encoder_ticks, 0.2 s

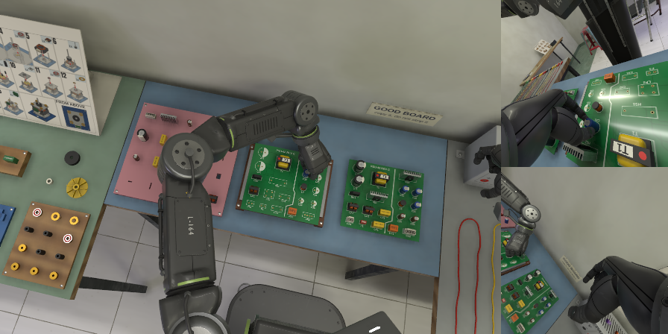R joints 153 59 -121 121 103 -69 44, 439 -201 356, 0 0 -100, 97 26 0, 29, tips 13 10 104, 12 68 105, 6 37 63, -8 34 56, -18 32 50. L joints 89 26 -108 74 133 -74 -100, 491 72 49, 0 0 -100, 71 70 0, 2, tips 13 -30 104, 13 -52 105, 6 -37 54, -8 -35 48, -18 -35 44. Torso joints 668. Base. Camera 152 145 1009, 31 7 -95, 22 -98 0
3786,2721,673,3427,3215,1259,2549,29,13,10,104,12,68,105,6,37,63,-8,34,56,-18,32,50,3064,2341,815,2892,3566,1206,915,2,13,-30,104,13,-52,105,6,-37,54,-8,-35,48,-18,-35,44,668,0,0,2048

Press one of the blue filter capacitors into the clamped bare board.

3786,2721,673,3427,3215,1259,2549,30,13,10,104,12,68,105,6,37,62,-8,34,55,-18,33,50,3057,2339,814,2888,3563,1210,911,0,17,-54,93,18,-28,93,6,-37,53,-9,-36,47,-18,-35,43,668,0,0,2048
